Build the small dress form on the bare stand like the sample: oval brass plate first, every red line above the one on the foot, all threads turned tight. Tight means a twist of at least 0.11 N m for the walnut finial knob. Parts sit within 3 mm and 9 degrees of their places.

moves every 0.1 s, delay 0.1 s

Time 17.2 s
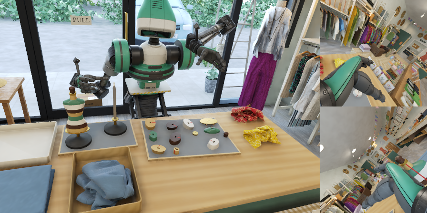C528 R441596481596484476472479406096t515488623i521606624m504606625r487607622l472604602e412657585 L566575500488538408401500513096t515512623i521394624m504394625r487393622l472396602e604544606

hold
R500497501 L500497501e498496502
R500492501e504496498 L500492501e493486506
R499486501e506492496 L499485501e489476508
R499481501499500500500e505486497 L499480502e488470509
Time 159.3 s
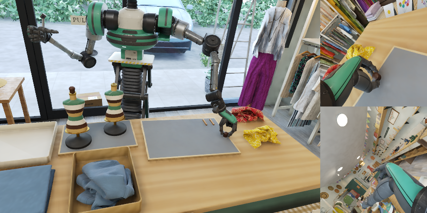C528 R370554520580484442440479423072t515488623i515605624m506545585r489540581l478541585e384618623 L602666495500600500403500525018t515474625i524439626m506442626r490460566l479461559e579568572

Rm500499495l500501492 Lm500506500
Rm500500496r500500498l500500496 Lt501495499i499502500m500501499
Rr500501496l500500497 Lt501489498i499504499m500502498r500500499l500500499
Lt501487497i499506498m500503497r500500497l501500497
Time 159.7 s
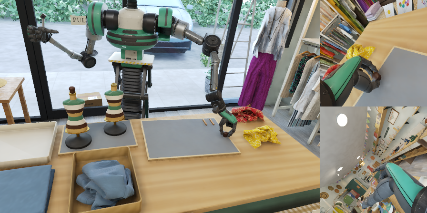C528 R370554520580484442440479423072t515488623i515605624m506543575r490539570l479539561e384618623 L602666495500600500403500525015t515473625i524439625m506447626r490460566l479461559e579568572

Rr500500498 Lt501488497i499507498
Rr500500499 Li499508497m500504498r500500497
Lt501488497i498509497m500505498r500500497l500500498
Ll500500498
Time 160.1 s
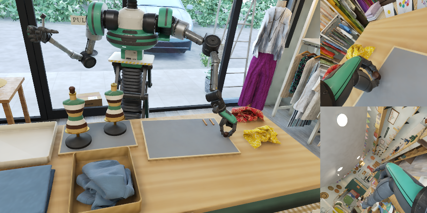C528 R370554520580484442440479423072t515488623i515605624m506544575r490540566l478539559e384618623 L602666495500600500403500525012t515470624i524439626m506447624r490460563l479461556e579568572

Lt502488497i498510497m500502500r500500497l500500498
Lt504488497i498511497m500502500r500500497l500499498
Ll500499498
Lt504487496i498512496m499503498r500499498l500499498
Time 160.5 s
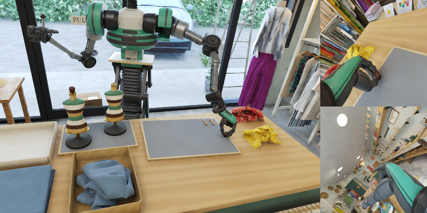C528 R370554520580484442440479423072t515488623i515605624m506544575r490540566l478539559e384618623 L602666495500600500403500525008t513468624i524439626m506451623r491460559l479461554e579568572

hold
Li498513496m500501499l500499499
Lr499499499l500499499
hold
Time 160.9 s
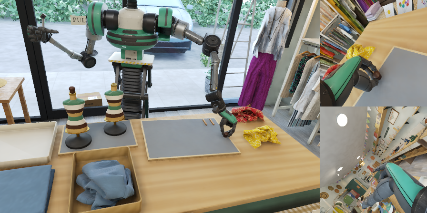C528 R370554520580484442440479423072t515488623i515605624m506544575r490540566l478539559e384618623 L602666495500600500403500525006t513467624i524439626m505454622r491459557l479459552e579568572

Lr499499499l500499499
Lt504488497i498512496
L500500500499500500500t502495499i499505498
L500499500498500500500t498508502i501490503m500494501r500502503l501502502
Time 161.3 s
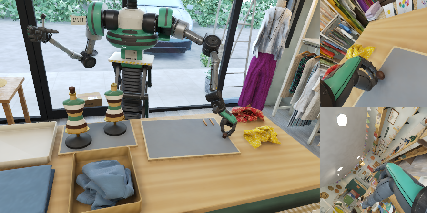C528 R370554520580484442440479423072t515488623i515605624m506544575r490540566l478539559e384618623 L602666495500600500403500525000t516461622i522449623m506453622r490458556l478458551e579568572

L501495500t498514502i502486502m501485502r500501506l500501503
L501489500t499517501i501484501m500480502l501502505
L500482500501500500500t500518501i500484500m500478502r500500503l500501503
L499478500t501518500i500483500m500480501r500500502l501502503
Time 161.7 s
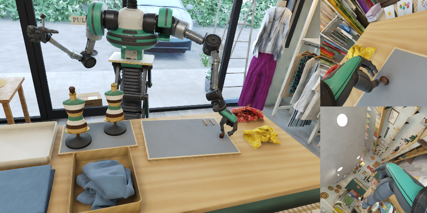C528 R370554520580484442440479423072t515488623i515605624m506544575r490540566l478539559e384618623 L602664495500600498403500525021t514473624i524435625m507439624r490460561l478460554e580567573

L500479500501500500500t500518500i500483500m500481501r500500502l501501503
L500484501t500514500i500487500m500485500r500500502
L500491500t500507500r500500502
Lt500501500r500500502l500500501
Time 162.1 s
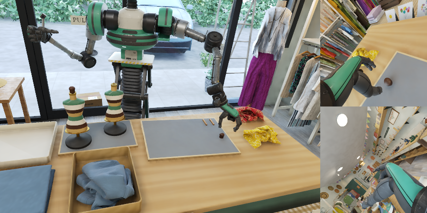C528 R370554520580484442440479423072t515488623i515605624m506544575r490540566l478539559e384618623 L602655495500600500403500525065t515494624i524414626m506415625r490460564l479461558e582564576

Ll500500501
L500499500
hold
hold
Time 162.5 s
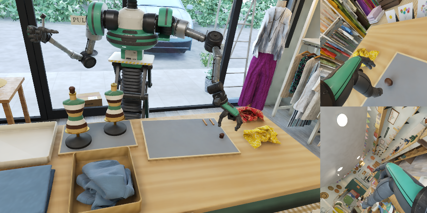C528 R370554520580484442440479423072t515488623i515605624m506544575r490540566l478539559e384618623 L602655495500600500403500525070t515496624i524411626m506411625r490460566l479462559e582563576

hold
L494505497t500499500m500501500
L488511494t500495500i500504500m500505500
L484517494
L486521495e490509485
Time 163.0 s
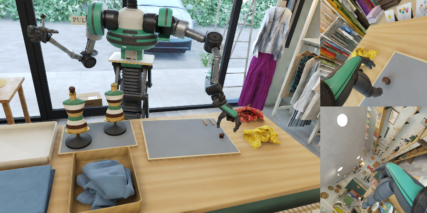C528 R370554520580484442440479423072t515488623i515605624m506544575r490540566l478539559e384618623 L600657494500600500403500525067t515494624i524412626m506412625r490460566l479461559e581565574

L491520497t501491500i499503500m500504500r500500499l500499500
L497515498500500500500t500499500i500501500m500500501r500500501
L500509500t500501500m500499500
Lr500500501
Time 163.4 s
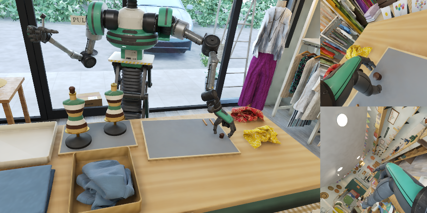C528 R370554520580484442440479423072t515488623i515605624m506544575r490540566l478539559e385618623 L596665492500600500403500525055t515487624i523416626m506417625r490460566l479461559e578568569

hold
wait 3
Lt500496500i500503500m500503500
Lt500495500i500504500m500505500
Lt500495500i500505500m500505500
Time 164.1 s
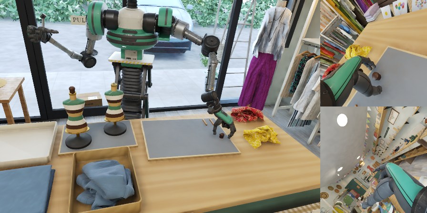C528 R370554520580484442440479423072t515488623i515605624m506544575r490540566l478539559e385618623 L596666492500600500403500525059t515490624i524417626m506416625r490460567l479461559e578569569

Lt500496500i500505500m500505500
Lt500496500i500505500m500505500
Lt500496500i500506500m500505500
Lt500496500i500506500m500505500
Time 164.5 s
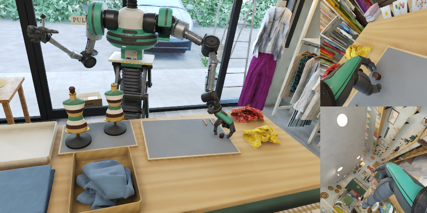C528 R370554520580484442440479423072t515488623i515605624m506544575r490540566l478539559e385618623 L596666492500600500403500525046t515484624i524423626m506423625r490460567l479461559e578569569

Lt500496500i500506500m500505500
Lt500496500i500506500m500505500
Lt500496500i500506500m500505500
Lt500496500i500506500m500505500
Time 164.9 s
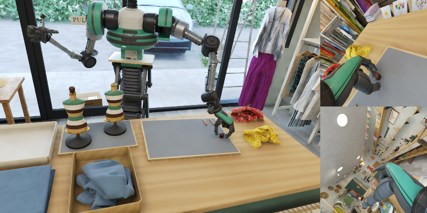C528 R370554520580484442440479423072t515488623i515605624m506544575r490540566l478539559e385618623 L596666492500600500403500525035t515479624i524431626m506429625r490460567l479461559e578569569

Lt500495500i500506500m500505500
Lt500495500i500507500m500505500
Lt500495500i500507500m500505500
Lt500499500i500502499m500505500
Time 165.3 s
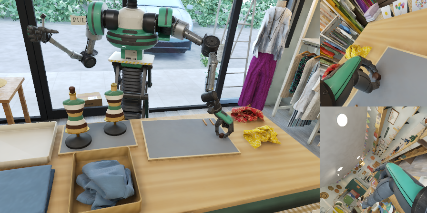C528 R370554520580484442440479423072t515488623i515605624m506544575r490540566l478539559e385618623 L596666492500600500403500525023t515474625i524438626m506435625r490460567l479461559e578569569

Lm500505500
Lt500500499m500505500
Lm500505500
Lm500505500
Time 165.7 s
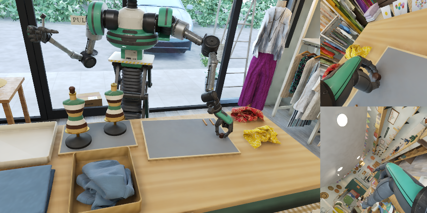C528 R370554520580484442440479423072t515488623i515605624m506544575r490540566l478539559e385618623 L596666492500600500403500525020t515475625i524439625m506441625r490460567l479461559e578569569

Lm500505500
Lt500497500m500501499
Lt501492499i499503500m500501499r500500498l500500499
Lt501491498i499503499m500502498r500500497l501500497
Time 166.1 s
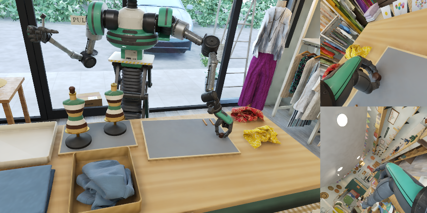C528 R370554520580484442440479423072t515488623i515605624m506544575r490540566l478539559e385618623 L596666492500600500403500525017t515475624i524439625m506446625r490460567l479461559e578569569

Lt501493499i499504499r500500497
Lt500493499i499506498m500504498r500500497
Lt500492498i499507498m499505498r500500497l500500498
Lt501490497i499507498r500500497l500500498
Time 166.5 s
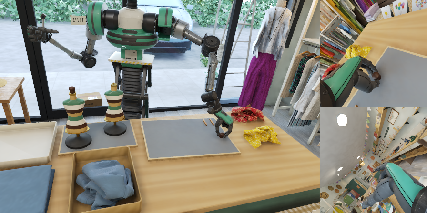C528 R370554520580484442440479423072t515488623i515605624m506544575r490540566l478539559e385618623 L596666492500600500403500525014t515472624i524439625m507446624r490460563l479461556e578569569

Lt501489497i499507498r500500497l500499498
Lt501488497i499508498r500499497l501499498
Li498509498m500502500l500499498
Li498510497r500499497l500499498
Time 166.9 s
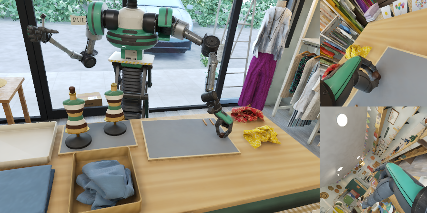C528 R370554520580484442440479423072t515488623i515605624m506544575r490540566l478539559e385618623 L596666492500600500403500525010t514469623i524440626m506449623r490460560l479460554e578569569

Lt502489497i498511496m500503499
Lt503488497i498512496r500499498l500499498
hold
Lt503487497r500499499
